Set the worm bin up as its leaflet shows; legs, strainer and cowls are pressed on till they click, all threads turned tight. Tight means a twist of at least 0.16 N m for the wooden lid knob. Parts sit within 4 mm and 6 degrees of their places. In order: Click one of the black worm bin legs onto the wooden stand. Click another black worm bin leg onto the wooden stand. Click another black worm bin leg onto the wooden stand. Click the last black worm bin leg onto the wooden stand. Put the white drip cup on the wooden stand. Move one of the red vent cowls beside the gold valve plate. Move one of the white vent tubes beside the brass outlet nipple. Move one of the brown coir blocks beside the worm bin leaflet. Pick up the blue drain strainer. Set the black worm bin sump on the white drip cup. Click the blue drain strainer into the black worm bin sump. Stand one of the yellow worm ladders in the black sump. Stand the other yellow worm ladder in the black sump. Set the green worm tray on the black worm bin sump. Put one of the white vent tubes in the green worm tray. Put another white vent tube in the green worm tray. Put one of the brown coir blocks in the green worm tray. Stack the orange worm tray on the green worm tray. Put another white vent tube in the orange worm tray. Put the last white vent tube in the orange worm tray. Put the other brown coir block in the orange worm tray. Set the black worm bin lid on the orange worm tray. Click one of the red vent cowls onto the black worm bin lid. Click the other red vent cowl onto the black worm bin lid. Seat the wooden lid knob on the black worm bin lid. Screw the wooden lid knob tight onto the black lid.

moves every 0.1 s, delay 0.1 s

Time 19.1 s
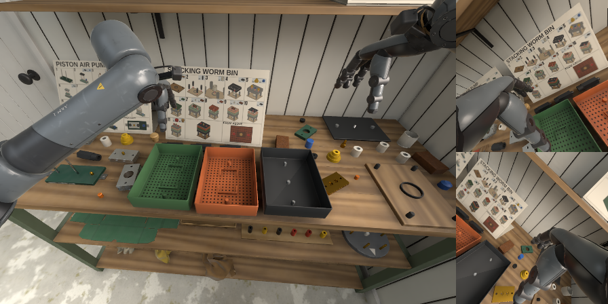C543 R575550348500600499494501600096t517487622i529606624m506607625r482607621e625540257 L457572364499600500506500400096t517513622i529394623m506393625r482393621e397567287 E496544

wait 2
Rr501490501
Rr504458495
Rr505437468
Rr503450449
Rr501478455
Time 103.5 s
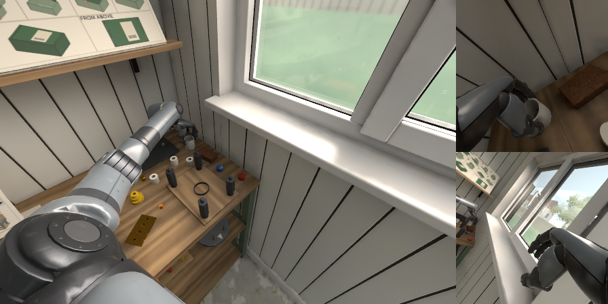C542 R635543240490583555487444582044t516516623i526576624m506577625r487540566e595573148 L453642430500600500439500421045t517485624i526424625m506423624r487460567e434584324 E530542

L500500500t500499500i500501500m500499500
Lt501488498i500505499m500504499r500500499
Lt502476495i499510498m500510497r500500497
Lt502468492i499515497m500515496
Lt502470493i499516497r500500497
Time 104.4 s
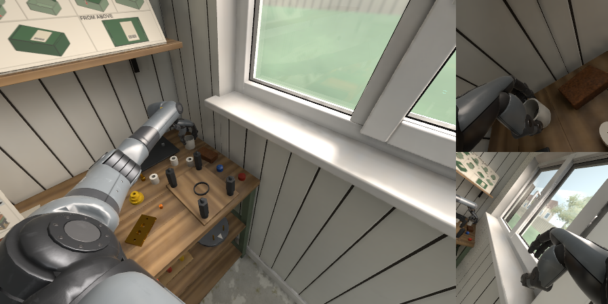C542 R635543240490583555487444582044t516516623i526576624m506577625r487540566e595573148 L453639429499600501438500421041t516483623i526425625m506425624r487460561e430584323 E530542

L505470478503509506500r500499497e468498484
L509470469504515505500
L511470463505520504500
L512467458506523503500r500499499
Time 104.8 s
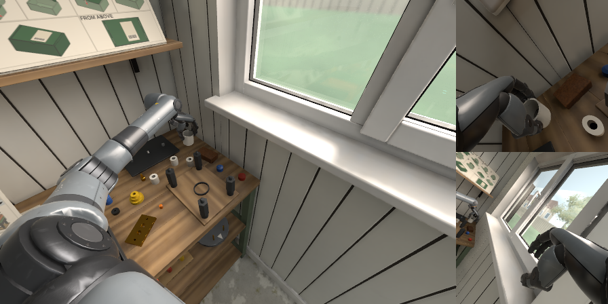C542 R635543240490583555487444582044t516516623i526576624m506577625r487540566e595573148 L456626419492599507426499433041t516483623i526425625m506425624r487459558e416584314 E530542

L514463454506524502500
L514462453505523503500
L514462453505521506500
L513467450502520509500
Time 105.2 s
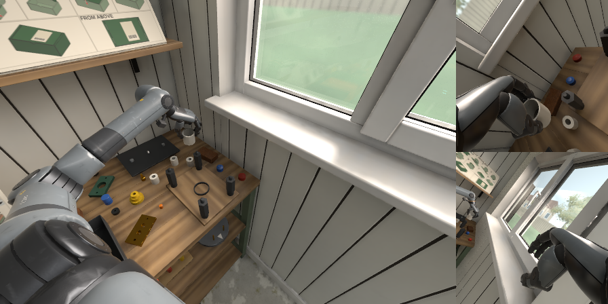C542 R635543240490583555487444582044t516516623i526576624m506577625r487540566e595573148 L462610400491598520408499462041t516483623i526425625m506425624r487458557e403579305 E530542

L513477448497519511500
L511500449491521506500
L509523452485523499500
L510538459483523493500
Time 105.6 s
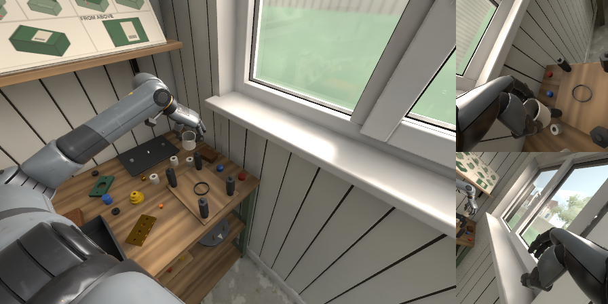C541 R635544240490583555487444582044t516516623i526576624m506577625r487540566e595574149 L467605378486597518401487491041t516483623i526425625m506425624r487458557e399577301 E530542

L512544465485521491500
L515546473489517493500
L516543481493512495500
L512534489496506497500t505469492m500515496r500499499
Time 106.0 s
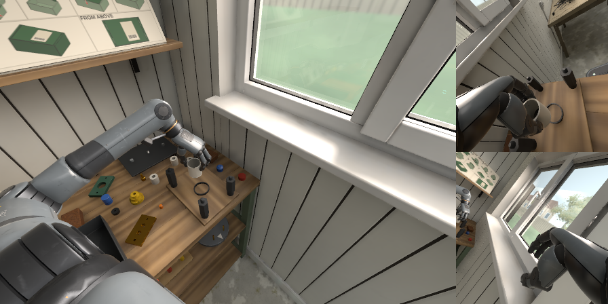C542 R635543240490583555487444582044t516516623i526576624m506577625r487540566e595573148 L473624363499600501402498521041t516483623i526425625m506425624r487458557e402586298 E530542

L506526495498503499500
L502514499
L500505500
hold
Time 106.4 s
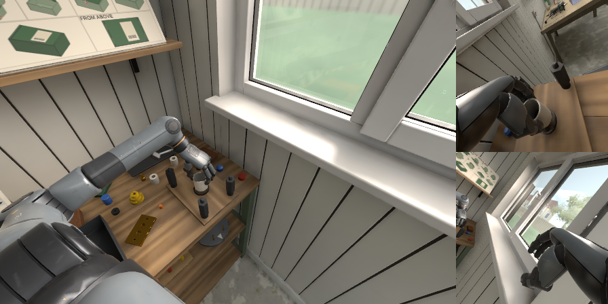C542 R635543240490583555487444582044t516516623i526576624m506577625r487540566e595573148 L475633361500600499403500525041t518483624i526425624m506425624r486457556e404589298 E530542

hold
hold
L500502500
L499504501501500501500
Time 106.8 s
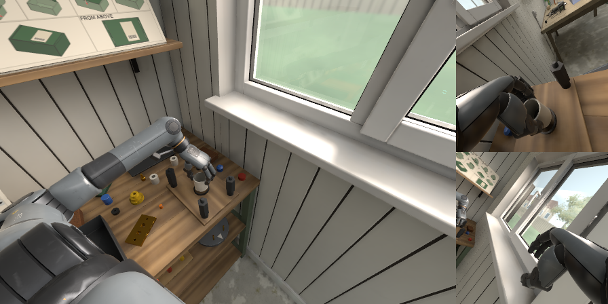C542 R635543240490583555487444582044t516516623i526576624m506577625r487540566e595573148 L475634361500600499403500525041t518483624i526425624m506425624r486457556e403589298 E530542

L499505501
L500505501
L500506501
L500506501
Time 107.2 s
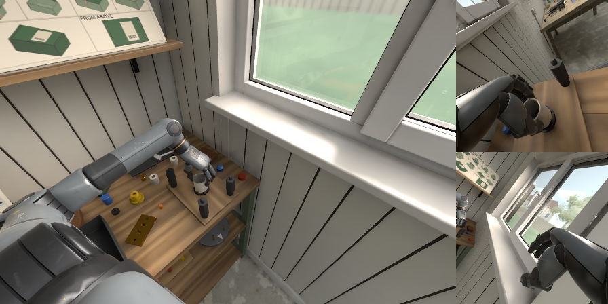C542 R635543240490583555487444582044t516516623i526576624m506577625r487540566e595573148 L475636362499600500403499525041t518483624i526425624m506425624r486457556e404589298 E530542

L500505500
L500505500
L500506500t502468491
L500505500
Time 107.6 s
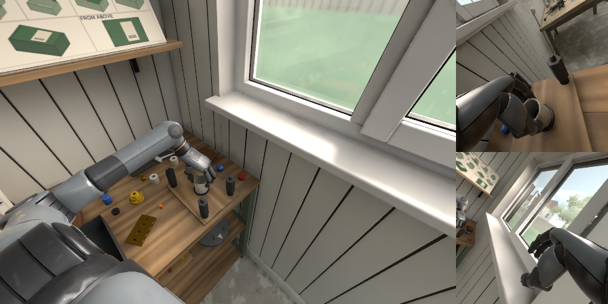C542 R635543240490583555487444582044t516516623i526576624m506577625r487540566e595573148 L475638362499600500403499525041t518483624i526425624m506425624r486457556e404590298 E530542

L500500500
hold
hold
hold
